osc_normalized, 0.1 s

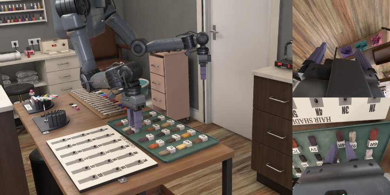R 334 -491 36, 0 0 -100, -70 71 0, 29. L 613 183 56, 0 0 -100, 0 -100 0, 94. Base. Camera 573 -1651 511, -15 94 -30, 99 14 -7

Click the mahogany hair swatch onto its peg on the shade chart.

[-0.001, 0.000, -0.014, 0.000, 0.000, 0.000, 0.85, 0.000, 0.000, 0.000, 0.000, 0.000, 0.000, -1.00, 0.000, 0.000, 0.000]
